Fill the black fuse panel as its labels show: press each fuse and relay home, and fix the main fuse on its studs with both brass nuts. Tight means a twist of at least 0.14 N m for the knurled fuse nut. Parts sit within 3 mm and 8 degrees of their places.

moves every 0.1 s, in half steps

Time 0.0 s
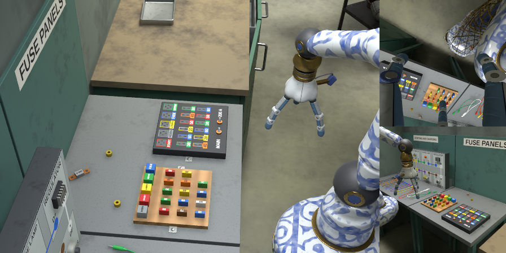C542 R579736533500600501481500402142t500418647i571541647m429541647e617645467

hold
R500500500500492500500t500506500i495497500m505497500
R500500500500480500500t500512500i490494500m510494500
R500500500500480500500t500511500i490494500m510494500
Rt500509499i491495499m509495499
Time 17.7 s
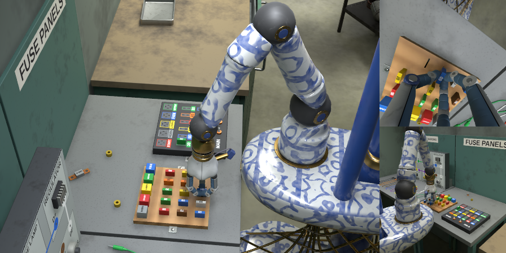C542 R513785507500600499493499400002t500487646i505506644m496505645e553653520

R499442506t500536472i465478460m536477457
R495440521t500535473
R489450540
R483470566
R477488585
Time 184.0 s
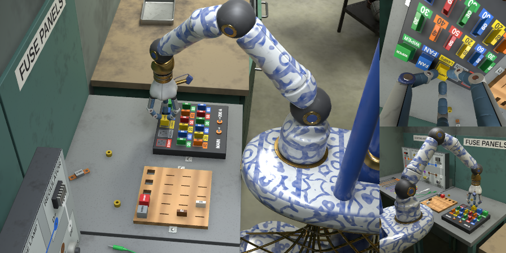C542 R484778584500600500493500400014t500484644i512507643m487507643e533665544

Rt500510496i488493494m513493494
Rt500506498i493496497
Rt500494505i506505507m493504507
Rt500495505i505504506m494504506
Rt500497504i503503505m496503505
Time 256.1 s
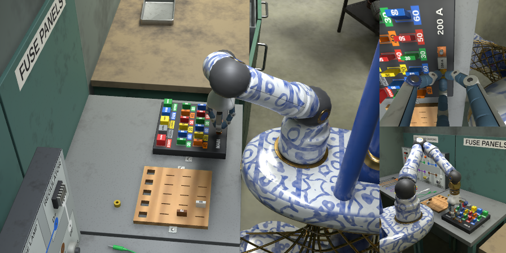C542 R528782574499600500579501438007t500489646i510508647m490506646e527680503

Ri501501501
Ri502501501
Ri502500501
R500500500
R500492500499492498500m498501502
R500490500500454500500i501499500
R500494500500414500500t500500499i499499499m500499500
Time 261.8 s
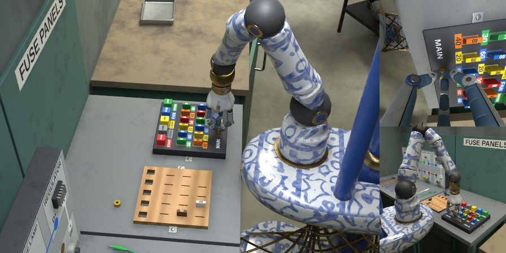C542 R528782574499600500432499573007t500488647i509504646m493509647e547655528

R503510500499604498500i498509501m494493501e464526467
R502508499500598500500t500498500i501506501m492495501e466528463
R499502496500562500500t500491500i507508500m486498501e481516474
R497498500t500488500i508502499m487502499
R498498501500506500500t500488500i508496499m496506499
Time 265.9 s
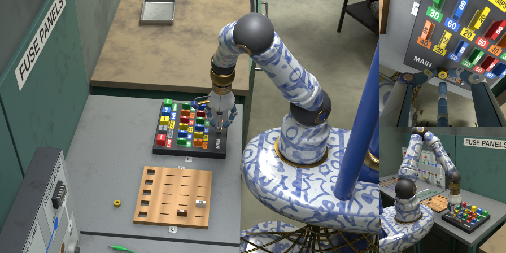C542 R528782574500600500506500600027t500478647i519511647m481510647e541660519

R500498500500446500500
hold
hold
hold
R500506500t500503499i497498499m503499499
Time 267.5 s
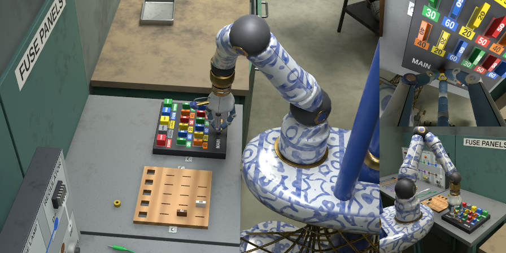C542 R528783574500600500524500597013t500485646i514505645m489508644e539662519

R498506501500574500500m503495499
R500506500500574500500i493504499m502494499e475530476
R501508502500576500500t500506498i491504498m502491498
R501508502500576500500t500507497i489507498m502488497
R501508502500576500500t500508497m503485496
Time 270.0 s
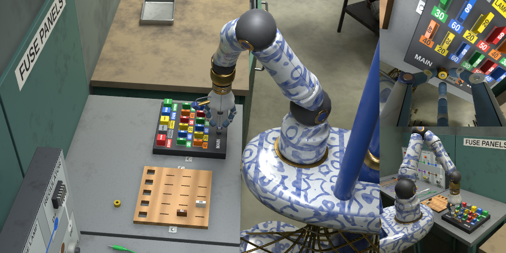C542 R528781574499600500499500600028t500478647i519511647m481511647e543658521

R500500500502480499500
hold
hold
R500504500t500502500i498499500m502499500
R500506500t500506498i494496498m506497498
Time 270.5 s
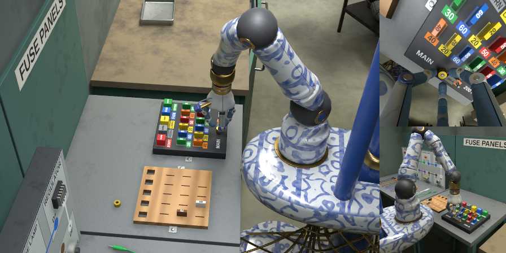C542 R528782574500600501490499599027t500478647i519511647m481511647e543658522

R501506502t500503500i498499500m502499500
R503506500t500505500i496498500m504498500
hold
Rt500505500i496498500m503498501
Rt500499500i496498500m503498501
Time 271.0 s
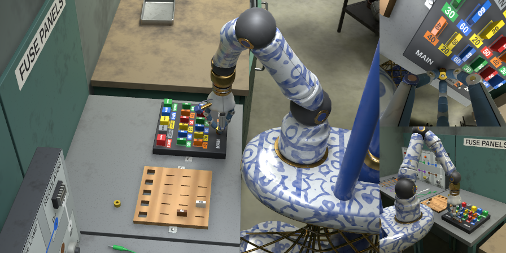C542 R529783574500600501490499600015t500484647i514508647m487508646e542658522

R499502498498504501500t500499500i501500500m503498501
R497504500498530501500i501500500m504497501
R500506500499558498500t500508497i492495496m506496497
R497506500499572498500
R497506500500574500500m505496496
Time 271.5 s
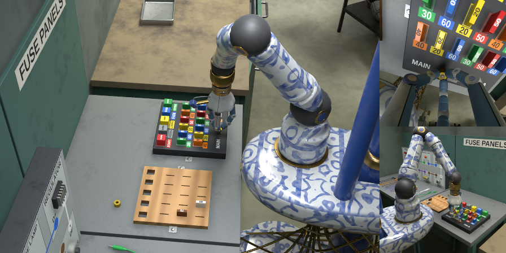C542 R528783574500600500531500595013t500485647i514506646m490509646e539661519

R498506501500576500500i492498496m505494496e474528474
R500506500500576500500t500505498i491500497
R500508503500574500500i489503497m503491497
R500508503500574500500i489506498m502489497
R501508502500576500500e475532476
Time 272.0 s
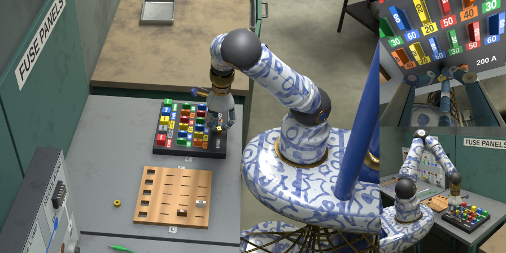C542 R528784575499600500583501555013t500485647i513497644m492513645e534667514

R502508499502572499500t500507497i490510499m503485496e477532477
R502508499502546499500t500508496i489512498m504483495e484520487
Rt500508496i489507497m505487496e493508497
Rt500509496i489507498m505486496
Rt500510495i488507497m506485495
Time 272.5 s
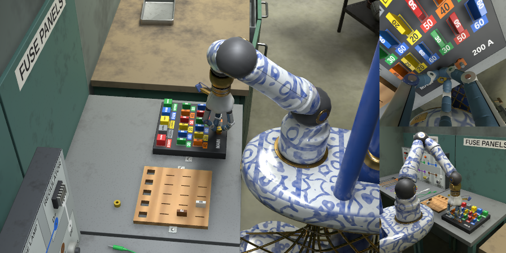C542 R528784575500600501595500531011t500486646i510495642m494515644e531671510

R502504496i489504498m507487495
R502498496497502500500t500506497i495505499m503490497
R504492495t500499499i503509502m495494500
R504488495t500494500i509512503m489498502
R502488496500494500500t500494500i510512504m487499503
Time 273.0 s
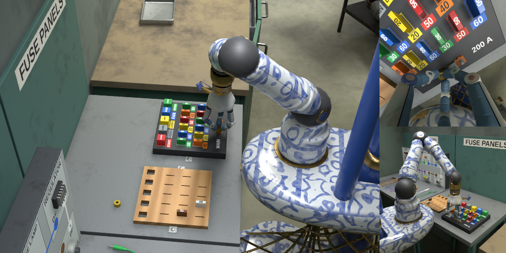C542 R529782574500600500595500531016t500482646i515504645m489511645e533670510

R499494498500462500500t500494501i507510503m488499503
R500498500500428500500t500498500i502505501m494499501
R500500500500412500500m498499500e522472524
R500500500500410500500
R500498500500410500500
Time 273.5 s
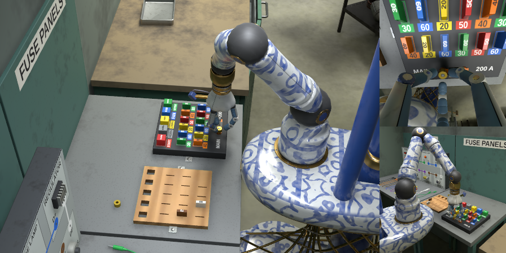C542 R528782574500600500554500584027t500479646i519511646m481511647e538664515

R500498500498408501500e525470531
R500498500498406501500
R498500501500414500500
R500500500500446500500
hold
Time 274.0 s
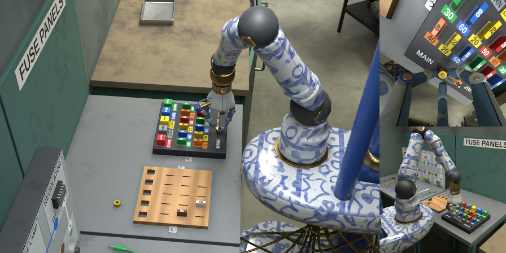C542 R529782574500600500490500599027t500479646i518511646m481511647e544658523

hold
hold
Rt500502500i497498499m504498499
R500502500t500509497i488493495m512493495
R500504500t500504500i496498500m504498500
R500504500t500503501i498499501m502499501
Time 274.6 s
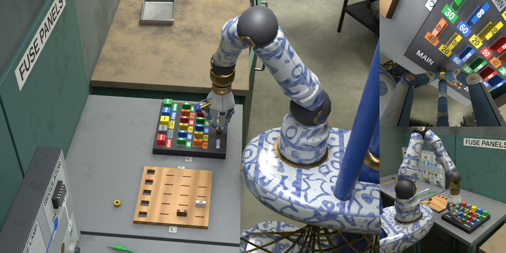C542 R528782574500600500490500600013t500484645i512507645m488507645e543658523

Rt500501502i500500503m500500503
R501500502t500503501i498499501m502499501
Rt500505500i496498500m502499500
R498500501500504500500t500503500i500500499m499501500
R498502501500530500500t500505497i492496496m508496496
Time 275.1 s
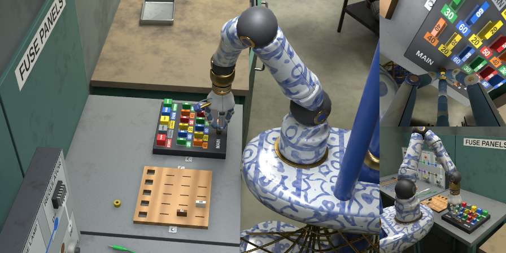C542 R528782574500600500494500600011t500487647i512507646m488507647e543658523

R500504503500558500500e479518478
R500504503500572500500t500506497m509495496
R500506500502574499500i493497497m507496497
R500508500502574499500t500504498i491498496m507495496
R498510501500576500500t500505498i489498496m508493496
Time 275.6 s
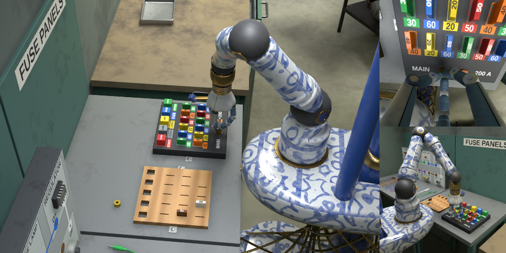C542 R529782574500600500555500583006t500490645i512501645m493509645e538663517

R498512501500576500500t500506498i488498495m508491495e471530476
R497512502502574499500t500507497i487499494m509490494e470534475
R497514502502576499500t500508497i485499494m509488493e469534478
R498514504500570500500t500508496i484499493m509486492e473532483
R500514503500546500500t500508496i483499492m509485492e480524489
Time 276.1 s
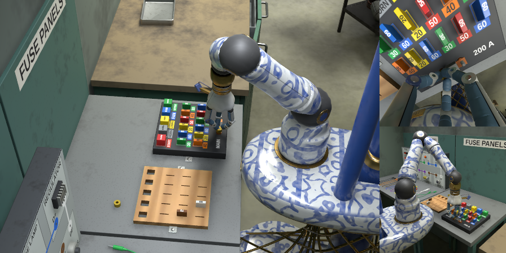C542 R528782574499600499594501534007t500491644i512497645m496513645e533669511

R500514503502518499500t500509496i483499492m510483491e488512496
Rt500509495i482499491m510482490
Rt500510495i481498490m511482490
R500510503i482496490m512484490
R500498500t500505497i487499494m507487493
R500488500t500495501i498506499m496493499
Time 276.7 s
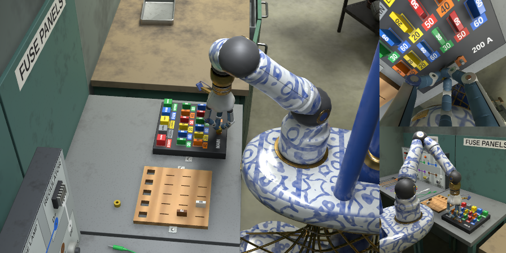C542 R528782574499600500595500531007t500491644i512497645m497513645e533670510

R502486499t500489502i506511501m487499501
R500490497t500488502i509511502m485501502
Rt500492502i508508503m488502503
R498500501500492500500t500502501i498502502m499497502
R500498500500456500500i496500501
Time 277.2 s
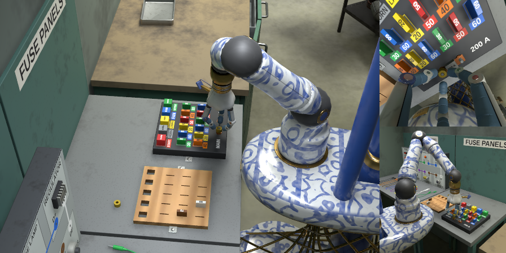C542 R528780574500600500595500532023t500480647i518509647m483510647e534669509

R500498500500416500500t500505500i495498500m504497500
R500498500500396500500t500505500i495497500m505497500e529464534
R500496500500390500500t500506497i491495495m509495495
R500496500500392500500t500502500i498499500m502499500
R500498500498392501500t500506498i492495496m508495496e531470540
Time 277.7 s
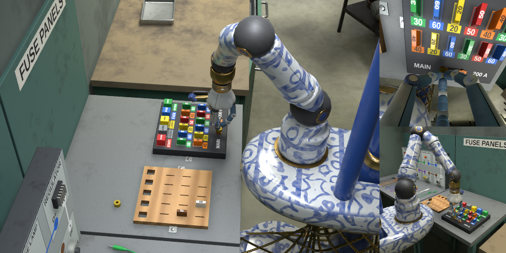C542 R528780574500600500533500594004t500489645i508505645m492505645e542659518

R500498500498392501500t500513494i484491490m516491490
R500498500500392500500t500501499i499499499m502499499
R501496502500392500500t500497502i504503503m496503503
R500496500500392500500
R500498500500392500500m497502502
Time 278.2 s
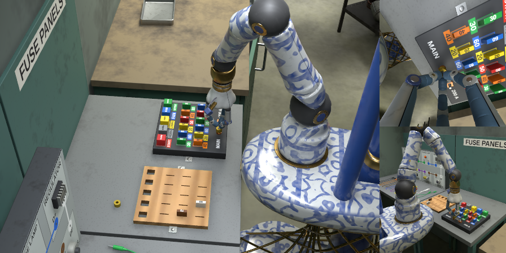C542 R528779574499600500439500579005t500489646i509505646m491505646e551653529

R500498500500398500500e520490525
R500498500500438500500
R499500498500476500500
R500500500
hold
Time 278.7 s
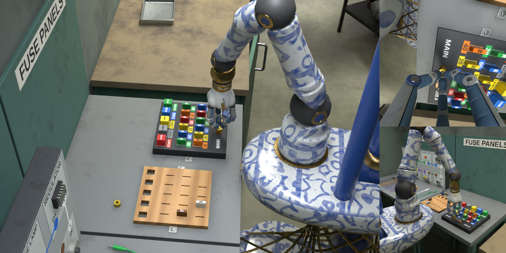C542 R528779574499600500409499541007t500489647i510506647m490506647e554651532

hold
R500510500
R500518500
R500518500
R500514500500508500500
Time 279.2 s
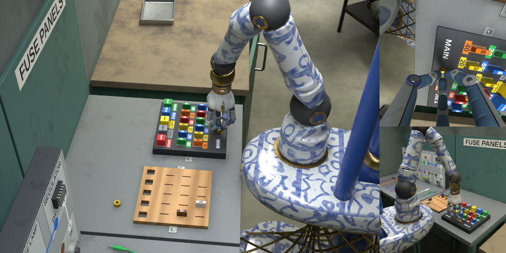C542 R528782574499600500409499541007t500489647i510506647m490506647e551652533

R500508500500540500500
R502508499499574498500
R502508499499592498500t500499500m499500500
R502508499500594500500m498498500e471518469
R502508499502596499500i499504500e468522466
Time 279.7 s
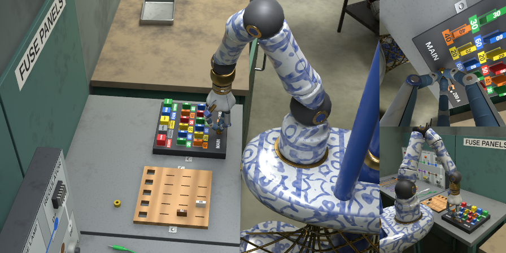C542 R528782574499600500457500590006t500490646i512502646m492508646e547655528

R500506500502590499500t500494501i501506500m494499500e472522468
R500502500500558500500t500487501i506510500m489501500
R500498500t500486502i507512501m487502501
Rt500490501i506505501m493503501
Rt500499500i502500500m499502500
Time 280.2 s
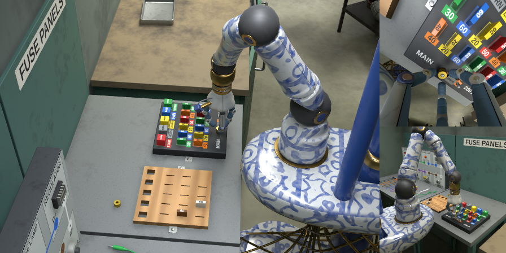C542 R528782574499600500490500599029t500476647i518512647m480509647e544657524

R500502500t500503499i500498500m502501500
R500504500t500504500i498497500m503500500
R500506500t500505500i496497500m504498500
Rt500505500m504498500
R500502500t500505500i496497500m504498500
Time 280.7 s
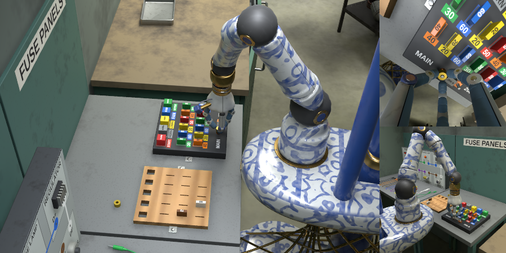C542 R528783574499600500490500599019t500483647i515509647m484509647e543658524

Rt500505500i496497500m501500500
Rt500500499i496498500
R500500500500506500500t500505498i494497497m507496497
R500502500500530500500t500515492i482490488m520489488
R500504500500558500500t500520490i477487484m525486484
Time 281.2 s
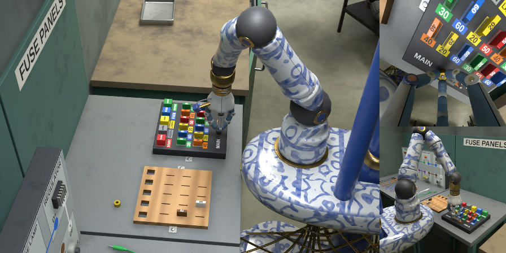C542 R528783574499600500505500600009t500487645i511506645m489506644e543658523

R501504502500572500500t500517491i480489486m519490488
R500508500500574500500t500509495i484493490m515492491e470526472
R498510501500574497500i482493489m515491490e468530472
R497510502500576497500t500510494i480494488m515489489e470532475
R498512504500576500500t500511494i478494488m515487489e472532478
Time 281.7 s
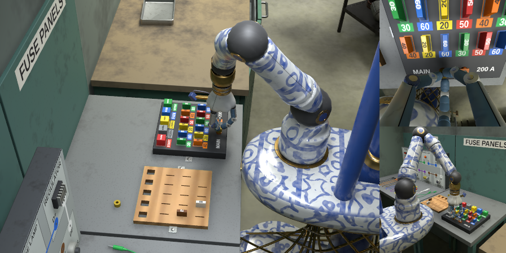C542 R529783574500600499566501575007t500491643i514500645m493510644e537664516

R498514504502576499500t500512494i477494487m515486488e471532479
R496514505502576499500t500513493i476495486m515484487e471532479
R497516507502570499500i474495485m515483487e471532484
R497516507502546499500t500513493i474495485m516482486
Rt500513492i473496484m516481485
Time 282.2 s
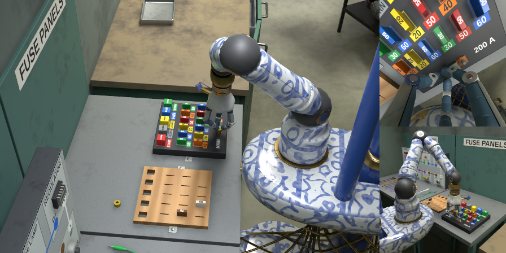C542 R528783574499600499595501531008t500492642i514496644m497513643e533669511

Rt500514492i472496483m516480484
hold
R500514507t500515492i472494482m518481484
R499508506t500508496i478497488m512484489
R501504504t500496501i493505497m498492498
R501502504t500487504i504511502m487499503
R501498504t500485505i507513503m485500504
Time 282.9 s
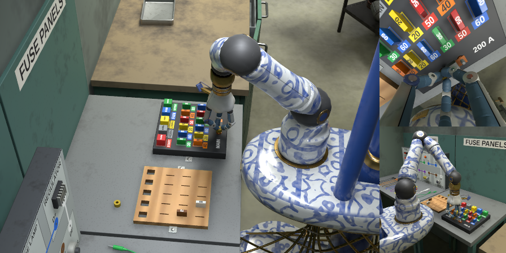C542 R529783574500600500595501531008t500490643i513499644m494511643e533669511

R500488500t500484505i509513504m484501504
R499478498t500493502i504507502m492500502
R487470489t500499500i500503500m497499500
R474470477500498500500t500500499i501502499m498501499
R462478463500486500500
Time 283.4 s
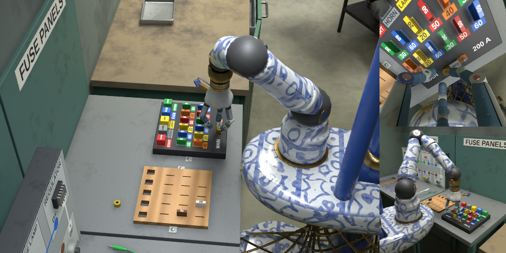C542 R526777572500600500595500531030t500476647i520511647m480511647e538668506

R455488458500474500500t500499500i502501500
R454496459500466500500t500499500
R458498461500462500500
R459500463498460501500e511500485
R462500463498460501500
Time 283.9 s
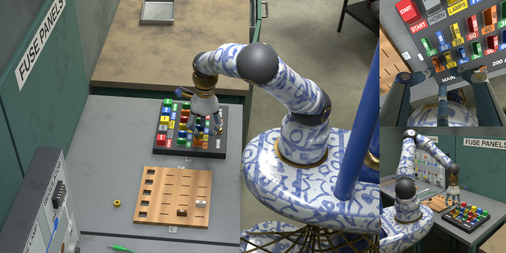C542 R514775561500600500581500558034t500475647i521512646m478513646e543667499

R460500465498460501500
R460500465498462501500
R462500463500462500500
R461500462500460500500
R460500465498460501500
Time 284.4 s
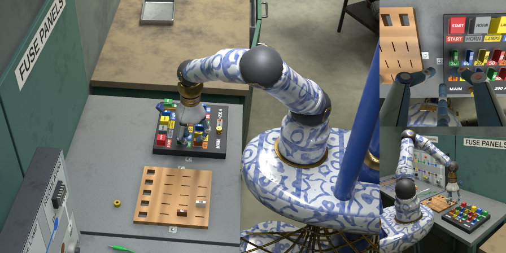C542 R504775551500600500555500584034t500475647i521512646m478513646e545668497

R460500465498460501500
R462500463498462501500
R461500462498460501500
R459500463498460501500e494508492
R459500463500460500500
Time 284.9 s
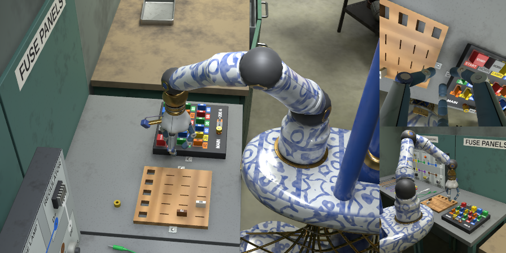C542 R493775541500600500520500598034t500475647i521512646m478513646e544669496

R460500465500462500500
R460500465498462501500
R460500465498460501500
R462500463498460501500
R459500463498462501500
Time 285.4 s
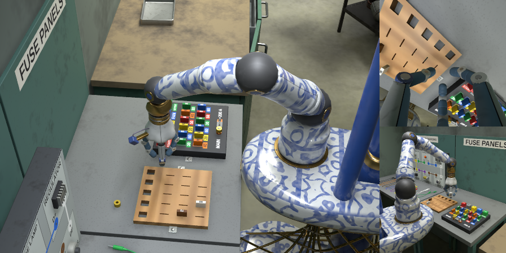C542 R482775531500600500484500599034t500475647i521512646m478513646e542671495

R459500463498462501500
R460500465500460500500
R462498463498460501500
R462500463498462501500e487516495
R460500465498462501500
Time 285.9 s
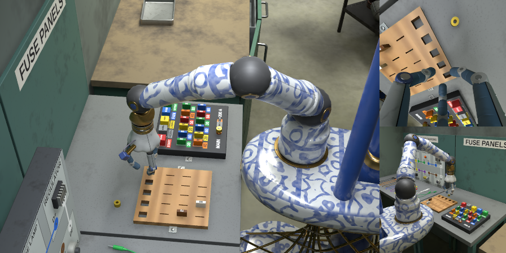C542 R471775521501600499449501586034t500475647i521512646m478513646e538674494

R459500463498460501500
R460500465498460501500
R462500463500462500500
R458502461500464500500
R451512456498472501500
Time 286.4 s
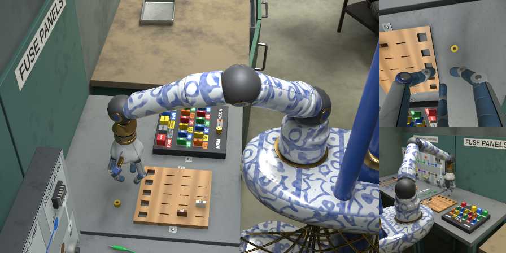C542 R460776511501600500422501563034t500475647i521512646m478513646e532680495

R446524452498482501500
R458540461498490501500
R474550477
R490544490
R498530497e496520491
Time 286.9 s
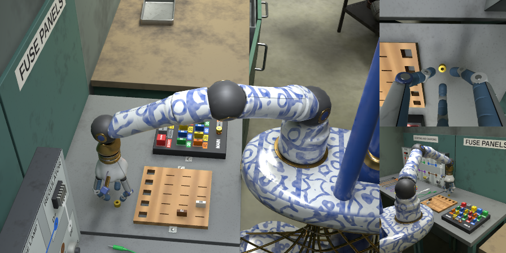C542 R451785502501600499417501555034t500475647i521512646m478513646e525691494

R500518500e499512491
R500508500e499506496
R501504502
hold
hold
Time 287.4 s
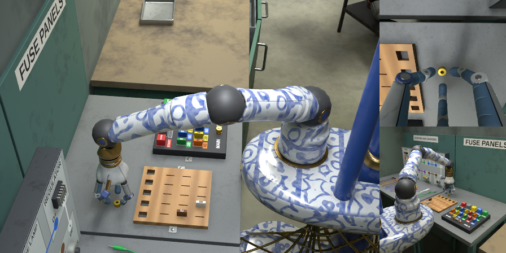C542 R451788503501600499417501556034t500475647i521512646m478513646e525693493

hold
R501506502
R503514500501502502500
R503518500
R502520499t500503500i498499500m501499500
R500516500t500505500i496498500m503498500
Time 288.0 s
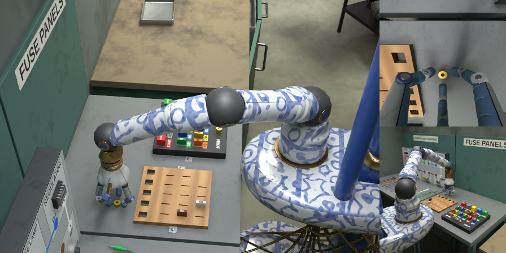C542 R452792503500600500417500556033t500475647i521512647m478513646e524694492

R500512500t500505500
Rt500505500i496498500m503498500
Rt500505500i496498500m503498500
Rt500505500i496498500m503498500
Rt500505500i496497500m504498500
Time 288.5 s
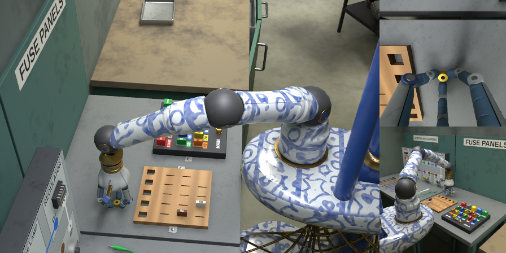C542 R452793502500600500417500556020t500484647i516509647m483510646e524695492

Rt500505500i496497500
Rt500500499i500499500m504498501
Rt500502499i498498499m501500500
Rt500505497i493496496m505497497
R500498500t500508497i490495495m507496496
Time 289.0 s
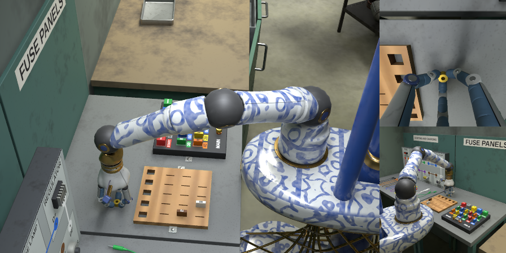C542 R452793503500600500417500556015t500486646i514508647m485508646e524695492

R500488500
R501474502i492495496
R506452505
R512434514500496500500
R525434524500484500500
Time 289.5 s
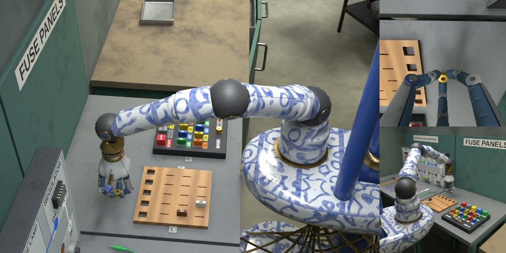C542 R454782505500600500416500554015t500487646i513509646m485508646e527688493

R533448536500470497500i492494496m507496496
R537464542500464497500t500507497i491493495m508495495
R541476544500462500500t500508497i490492495m510494495
R544486545500460500500t500509496i489493494
R545492546502460499500e519466520
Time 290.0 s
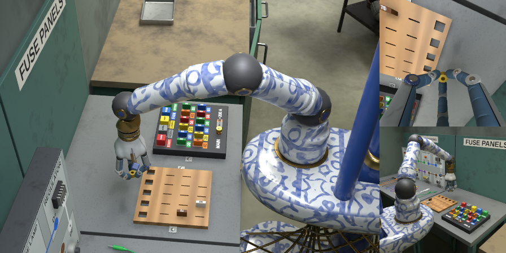C542 R464775516500600499403500523014t500486647i513508647m486508646e534675499

R542498546502460499500e517470520
R542500546502462499500e516470526
R544500548500462500500e516470530
R544498548500460500500
R542498546500460497500
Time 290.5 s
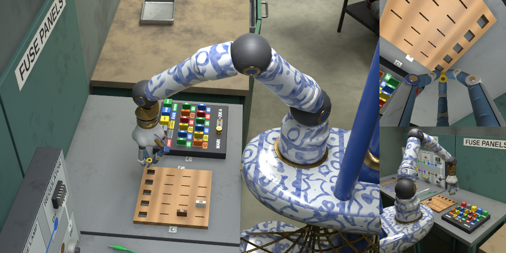C542 R476775528499600500401499486014t500487647i513508646m486508646e539666507

R542498546500462497500
R544500548500460500500
R544500548500460500500
R542498546502462499500i490492495m510494495
R542498546502462499500
